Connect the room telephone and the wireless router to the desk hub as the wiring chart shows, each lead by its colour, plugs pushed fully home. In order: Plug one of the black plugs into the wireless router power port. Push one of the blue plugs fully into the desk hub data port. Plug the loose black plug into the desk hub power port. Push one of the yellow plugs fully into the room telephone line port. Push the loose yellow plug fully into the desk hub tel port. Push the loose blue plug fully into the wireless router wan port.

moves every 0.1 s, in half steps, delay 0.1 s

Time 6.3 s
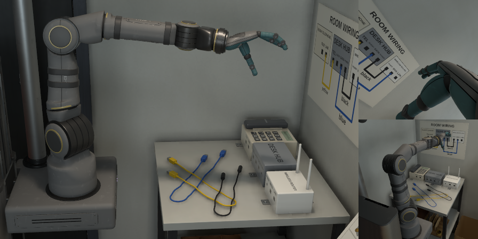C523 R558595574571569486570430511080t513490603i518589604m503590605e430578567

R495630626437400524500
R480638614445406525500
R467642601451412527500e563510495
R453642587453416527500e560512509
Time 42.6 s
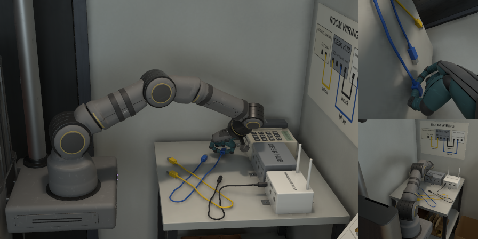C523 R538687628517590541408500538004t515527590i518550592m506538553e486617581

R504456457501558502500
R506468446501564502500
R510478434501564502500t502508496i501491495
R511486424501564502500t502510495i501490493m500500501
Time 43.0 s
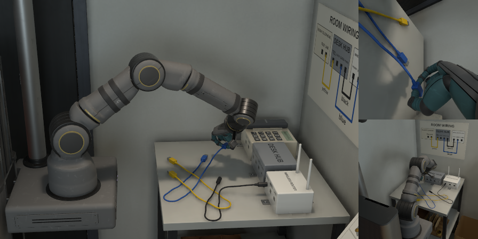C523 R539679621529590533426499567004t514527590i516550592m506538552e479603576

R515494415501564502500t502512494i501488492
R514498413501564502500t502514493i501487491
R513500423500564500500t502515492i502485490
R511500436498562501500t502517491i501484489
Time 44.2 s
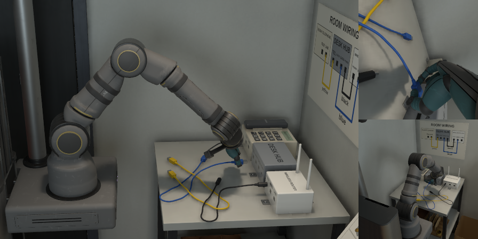C523 R547681596543590506490498600005t516526590i516550592m506538552e469592568

R514504491
R524510482503498501500
R531514478
R533514477504498500500
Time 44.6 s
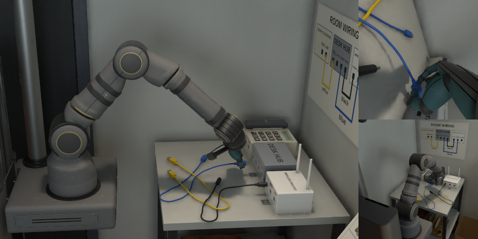C523 R549682594543590507490498599005t516526590i516550592m506538552e470593568

R525508484
R521504492
R515500498500500500500
R513500501
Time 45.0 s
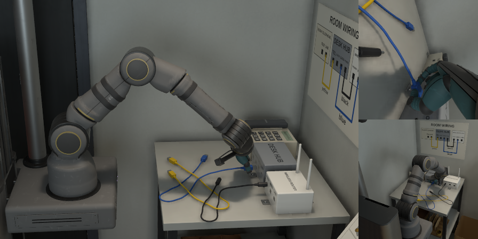C523 R554683592543590508489496599005t516526590i516550592m506538552e475597566

R514498500
R515500502
hold
hold
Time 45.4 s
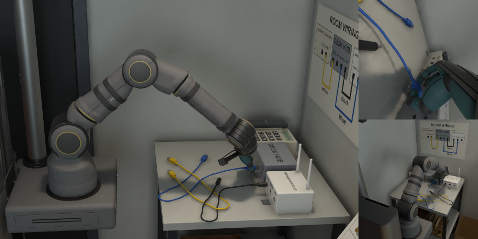C523 R556683592543590508489496599005t516526590i516549592m506538552e476599567

Rt500510496i501491495m500500501
Rt500511494i501489493
Rt500513493i501488492
R506498498t501516492i502485491
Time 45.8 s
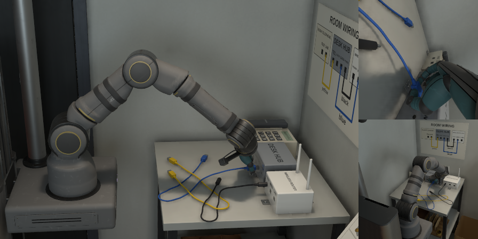C523 R556683593543590508489496599005t516526590i516550592m506538553e476599567

R511498498t501517491i503484489
R514498500
R516498499
R513500499t500513493i503487492
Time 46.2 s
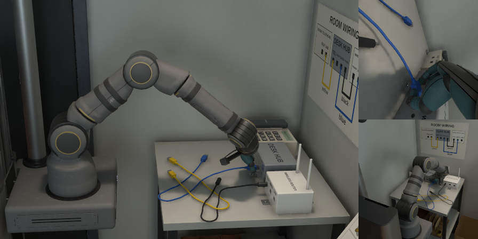C523 R557683593543590508489496599005t517526590i515549591m506538553e477599567

Rt500505498i501495498
R508500497t499500500i500501500
Rt499498500
R501500497t499497500i500502500
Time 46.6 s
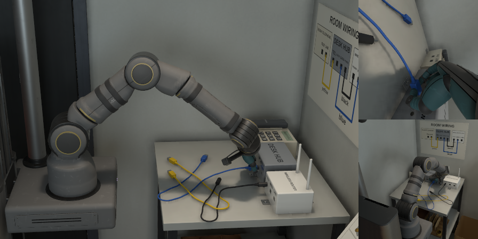C523 R559683593543590508489496599006t517526590i515551592m506538553e478600567

R489498498t500497500i500502500
R479498497
R472498497t500501500
R469500496t498503500i500497500m500499510
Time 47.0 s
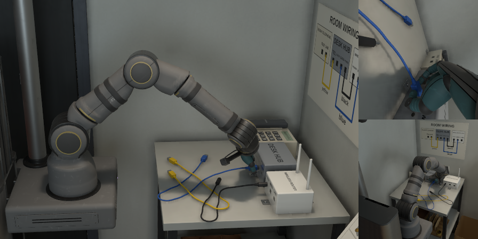C523 R557683592543590508489496599009t517523590i515553592m506538553e477599567

R476500496t498505500i501495500
R486500497t498505500i500495500
hold
hold
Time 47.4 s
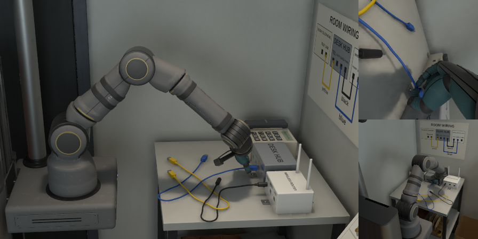C523 R553683592543590508489496599001t515528590i515548592m506537563e474596566

R502498499t500502500
R504498500t500498500
R507500500t501503498i501495497m500500499
R507500500t501510495i502489494m500500497
R510500501t502514492i503486491
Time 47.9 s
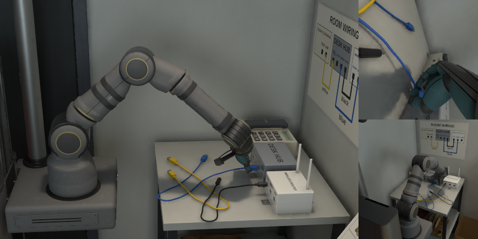C523 R553683592543590508489496599000t515529590i516547591m506537562e474597567

R513498499t501511494i502489493m500500497
R519500500t500512494i501488493m500500497
R522498498
R526498496m500500497
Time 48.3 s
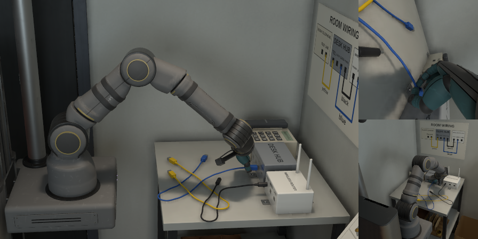C523 R554683593542590508488496599000t516530590i516545591m506537558e476598567

R526498496t500511495i502489494
R521500496
Rt500509496i502491496m500500498
Rt499508496i501492496m500500498
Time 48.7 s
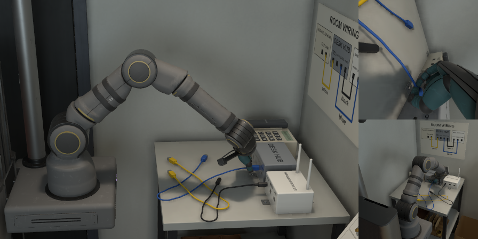C523 R555683592542590509488496599000t516530590i516545591m506537555e476599567

Rt499507497i501493497m500500498
Rt499506497m500501498
Ri501494497
R511498495
R504498495500500500500
R500498496t499504498i500497498m500499502
